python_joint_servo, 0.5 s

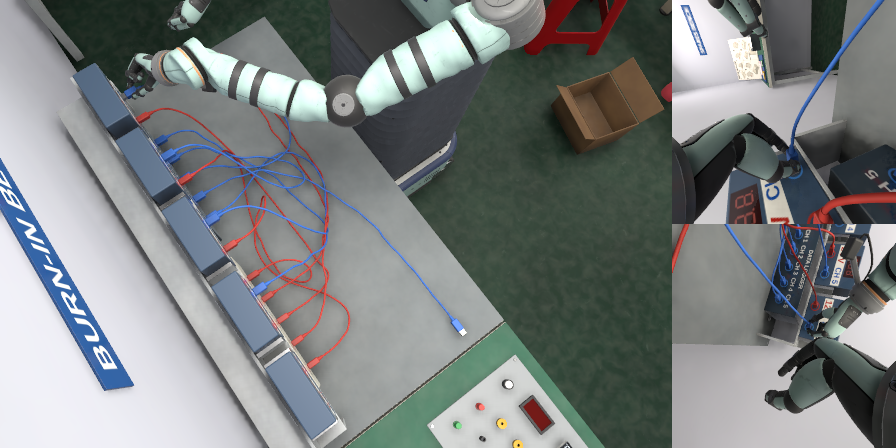R joints 17 38 -24 131 24 -98 18, 468 -270 152, 46 -64 -61, 81 58 0, 14, tips 12 21 104, 13 58 106, 6 36 63. L joints 72 3 -51 54 54 -40 -41, 630 -161 162, 76 -6 -64, 7 100 -1, 3, tips 13 -28 104, 13 -51 105, 6 -37 53. Torso joints 278. Base. Camera 607 510 1094, -16 -20 -97, -81 58 1
right.servo_j([0.290, 0.668, -0.412, 2.285, 0.422, -1.710, 0.310])
right.gripper.move(0.014)
right.move_thumb(0.012, 0.021, 0.104)
right.move_index(0.013, 0.058, 0.106)
right.move_middle(0.006, 0.036, 0.063)
left.servo_j([1.252, 0.057, -0.882, 0.935, 0.943, -0.704, -0.722])
left.gripper.move(0.003)
left.move_thumb(0.013, -0.028, 0.104)
left.move_index(0.013, -0.051, 0.105)
left.move_middle(0.006, -0.037, 0.053)
torso.move(0.278)
base.move(0.000, 0.000, 0.000)

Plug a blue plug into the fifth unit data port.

right.servo_j([0.294, 0.668, -0.413, 2.277, 0.423, -1.706, 0.309])
right.move_index(0.012, 0.058, 0.105)
right.move_middle(0.006, 0.036, 0.062)
left.servo_j([1.291, 0.032, -0.882, 0.815, 1.028, -0.646, -0.837])
left.gripper.move(0.000)
left.move_thumb(0.016, -0.059, 0.089)
left.move_index(0.019, -0.023, 0.090)
left.move_middle(0.005, -0.037, 0.053)
